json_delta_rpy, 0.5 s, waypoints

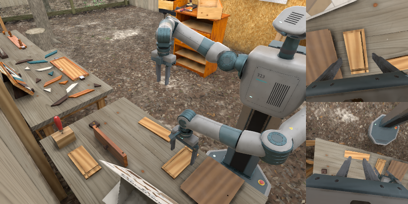R 342 -497 324, 0 0 -100, 0 100 0, 45. L 512 -230 57, 0 1 -100, -11 -99 -1, 120. Base. Camera 1099 53 911, -61 -50 -62, -63 77 0

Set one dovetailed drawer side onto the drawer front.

{"right": {"position": {"x": -1.0, "y": 1.3, "z": 1.2}}, "left": {"position": {"x": 1.5, "y": -0.9, "z": -42.0}, "rotation": {"roll": -0.2, "pitch": -0.1, "yaw": -0.1}}}
